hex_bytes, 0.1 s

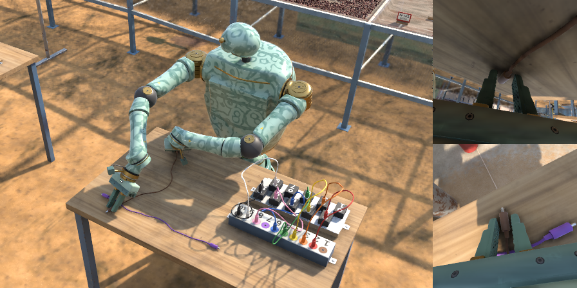R -338 1325 1334, -45 77 -46, -71 0 70, 20. L -119 1325 1695, -8 77 63, -99 0 -13, 25. Base. Camera 1341, 2 61 80, 100 -4 0

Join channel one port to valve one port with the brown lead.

800800800800800800D03800800800800800800C6F800800800
